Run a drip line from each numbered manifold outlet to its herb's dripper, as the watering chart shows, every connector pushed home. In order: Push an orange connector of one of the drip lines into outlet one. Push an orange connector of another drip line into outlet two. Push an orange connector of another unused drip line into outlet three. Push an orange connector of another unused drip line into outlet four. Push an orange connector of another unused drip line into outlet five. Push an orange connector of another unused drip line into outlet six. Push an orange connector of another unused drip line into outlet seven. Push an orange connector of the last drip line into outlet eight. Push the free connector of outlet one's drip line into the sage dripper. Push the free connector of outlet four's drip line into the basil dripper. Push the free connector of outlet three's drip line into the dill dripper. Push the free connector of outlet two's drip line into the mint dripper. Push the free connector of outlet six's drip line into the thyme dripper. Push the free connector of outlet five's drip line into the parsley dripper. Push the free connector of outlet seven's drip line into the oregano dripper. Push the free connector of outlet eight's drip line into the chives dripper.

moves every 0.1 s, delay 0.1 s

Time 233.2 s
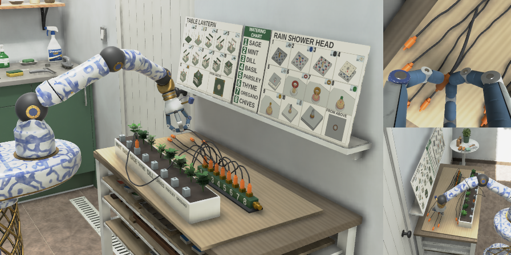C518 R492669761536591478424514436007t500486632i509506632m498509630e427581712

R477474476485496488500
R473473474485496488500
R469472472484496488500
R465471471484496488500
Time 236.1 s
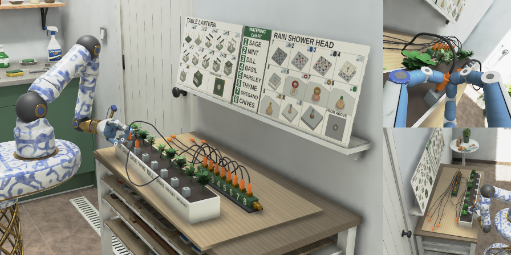C518 R442657714586503449449497414007t500486632i509506632m498509631e402576738

R499507500t500514492i485490487m509487489
R499506500t500515491i483489485m511486487
Rt500517489i481488482m512485484
Rt500518488i480488481m513485483
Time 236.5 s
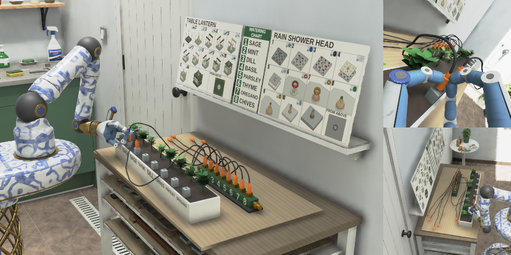C518 R442659714586503449449497414007t500486632i510506632m498509631e403577739

hold
Ri479488481
R500506500
R500509499e497508507
R500510499e494509510
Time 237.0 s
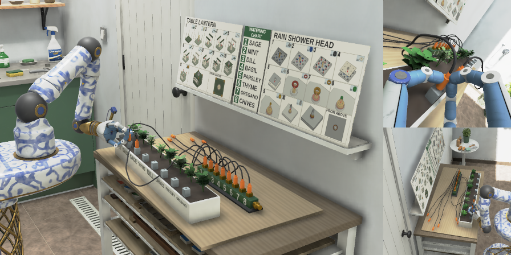C518 R442659714586503449449498414007t500486632i510506632m498509631e403578739

R500509500e494507509
R501509499e497507506
hold
hold
